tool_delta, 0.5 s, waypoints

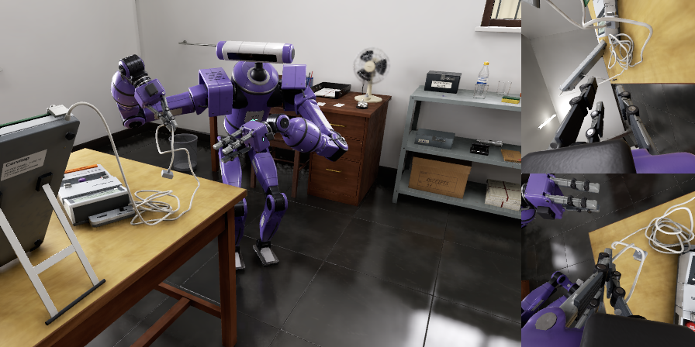R -313 384 1293, 55 79 -27, -77 35 -54, 0. L -113 446 1194, -74 25 -63, 18 97 17, 32. Camera 1376, 0 40 92, 100 -1 0

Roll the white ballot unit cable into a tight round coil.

R500500500501499500501 L500500500501499500500
